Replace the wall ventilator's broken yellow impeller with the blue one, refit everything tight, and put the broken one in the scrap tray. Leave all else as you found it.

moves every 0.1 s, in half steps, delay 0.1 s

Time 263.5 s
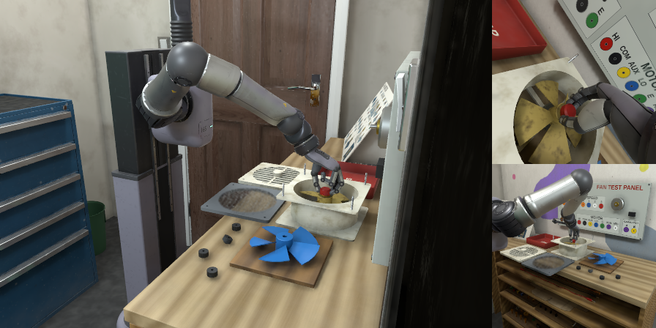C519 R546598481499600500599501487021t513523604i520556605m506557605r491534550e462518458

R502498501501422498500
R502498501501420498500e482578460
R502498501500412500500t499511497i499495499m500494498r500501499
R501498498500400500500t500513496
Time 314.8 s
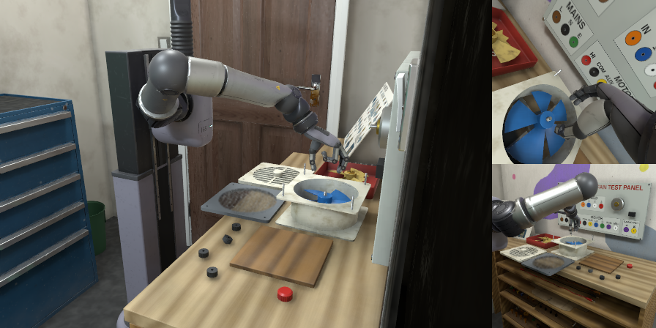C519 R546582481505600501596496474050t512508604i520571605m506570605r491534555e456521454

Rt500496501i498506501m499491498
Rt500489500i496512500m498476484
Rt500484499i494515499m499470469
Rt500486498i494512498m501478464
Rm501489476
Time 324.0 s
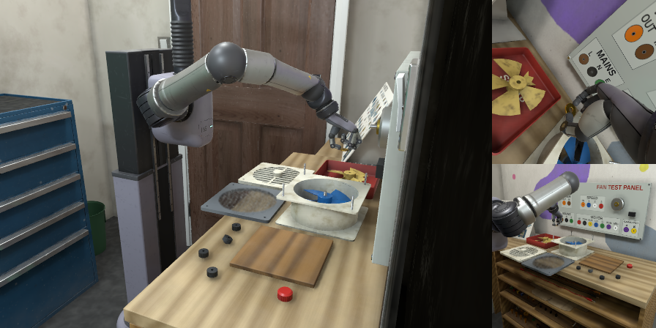C519 R562581509501600500596499474010t515525590i514556592m505537555r491536548e480518471

R435504389e414510422
R436508393
R439520398
R445530408
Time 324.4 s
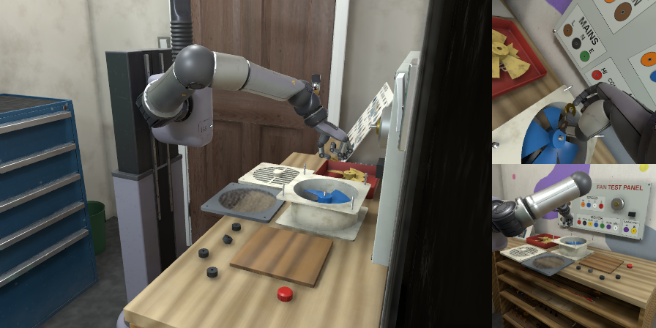C519 R550583489500600500596500474010t515525590i514556592m505537555r491536548e464520458

R463540440
R483544472
R497546495e504520493
R501544502e512522495
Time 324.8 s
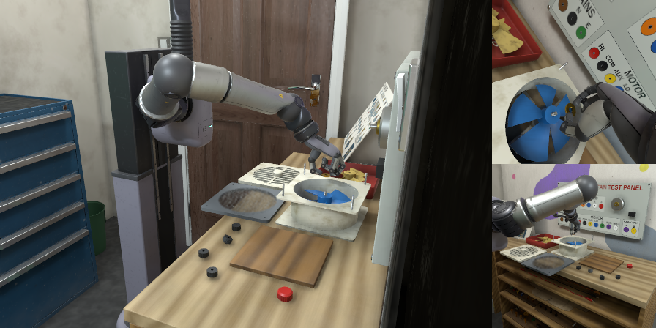C519 R546591481500600500596500474010t515525590i514556592m505537555r491536548e459524454

R501538502
R499530502
R499520502
R499510504
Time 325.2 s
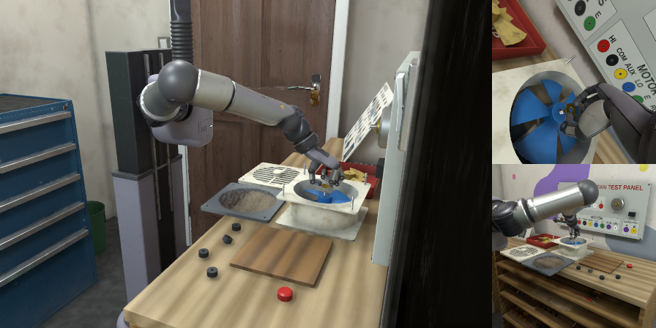C519 R546597480500600500596500474010t515525590i514556592m505537555r491536548e460527453

hold
R499500504
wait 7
R501498502
hold
hold
hold
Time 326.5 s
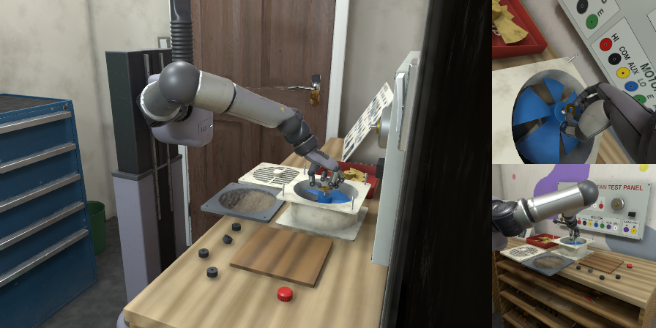C519 R546597481500600500596500474010t515525590i514556592m505537555r491536548e461527453

R501502502
R503504503
R503506503
R501506502
R499506502
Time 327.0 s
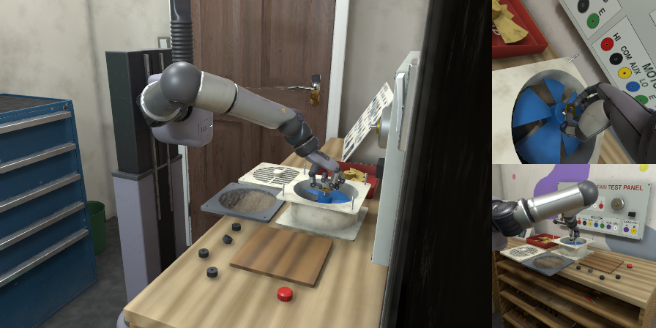C519 R546599481500600500596500474010t515525590i514556592m505537555r491536548e462527453

R499504502
R499504502
hold
R499502502
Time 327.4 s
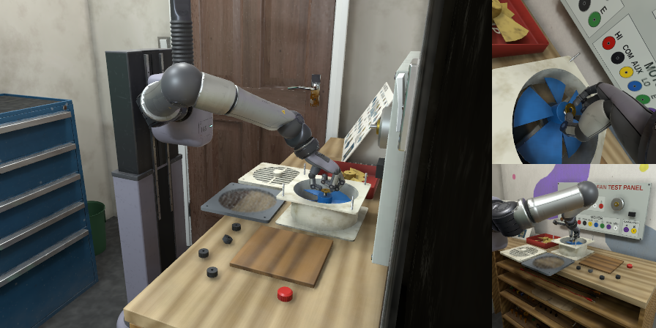C519 R546599481500600500596500474010t515525590i514556592m505537555r491536548e462527453

hold
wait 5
R499500504
R499504504
R499506504
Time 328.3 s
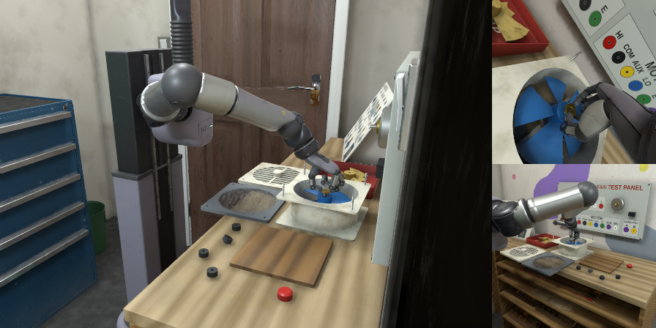C519 R546600481500600500596500474010t515525590i514556592m505537555r491536548e462528453

R499508502
R499506502
R499506502
hold
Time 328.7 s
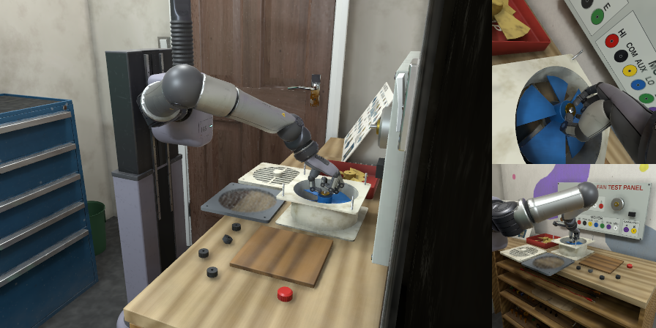C519 R546602481500600500596500474010t515525590i514556592m505537555r491536548e462528453

hold
hold
Rt499503499i500497499
Rt500501500i500499500
Rt500499500i500501500
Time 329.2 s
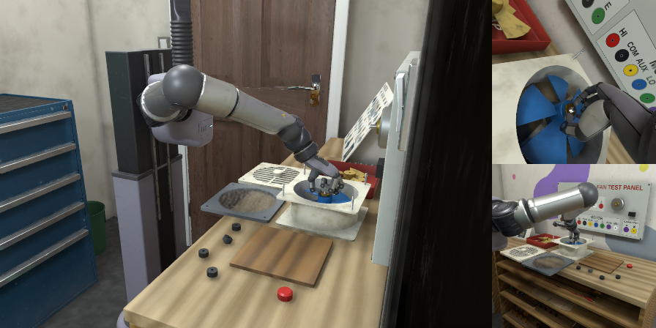C519 R546602481500600500596500474010t514525591i514556592m505537555r491536548e462528453

Rt500497500i500502500
R499490502t500496501i500504500
R499480502t499494500i499505500m500499503r500499503
R499452502t499495500m500500505r500499504
